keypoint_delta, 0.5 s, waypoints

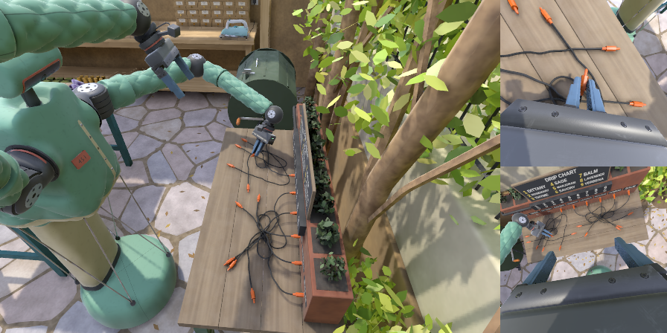R -199 379 772, 50 87 -4, -8 0 -100, 110. L 20 896 1066, -43 81 -39, -67 -1 74, 13. Base. Camera 1761, -1 68 73, 100 1 0

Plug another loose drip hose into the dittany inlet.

R500501500500499500500499500 L493500517593498429589498474 B500500500
